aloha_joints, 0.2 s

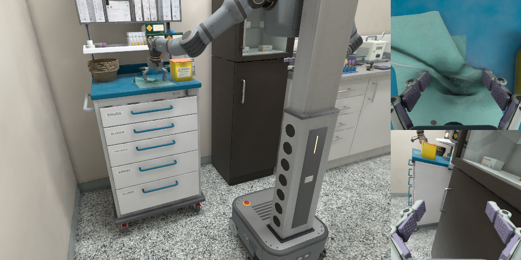R joints 2 42 61 133 -83 55, 476 -332 1025, 44 90 -7, 88 -41 26, 106. L joints 12 51 73 54 -69 -12, 533 545 986, 37 2 -93, 4 -100 0, 100. Torso joints 871. Camera -858 805 1297, 86 -31 -41, -35 -94 -3
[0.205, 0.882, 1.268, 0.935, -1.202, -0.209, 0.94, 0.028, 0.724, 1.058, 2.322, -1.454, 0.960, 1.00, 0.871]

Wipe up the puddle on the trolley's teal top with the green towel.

[0.296, 0.818, 1.191, 0.862, -1.224, -0.243, 0.93, 0.030, 0.723, 1.057, 2.319, -1.454, 0.961, 1.00, 0.871]
